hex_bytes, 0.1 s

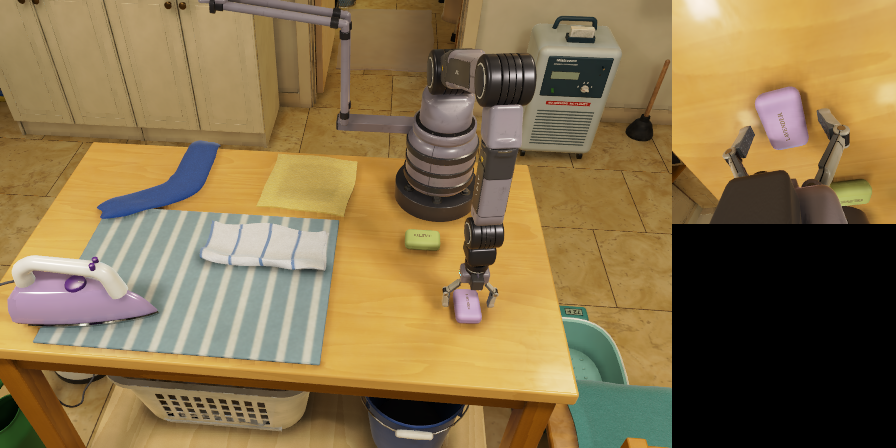R 264 959 802, 0 100 1, -100 0 3, 79. Camera 985, 0 68 74, 100 0 0

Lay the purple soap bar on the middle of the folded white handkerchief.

7FF7FF80C800800800258
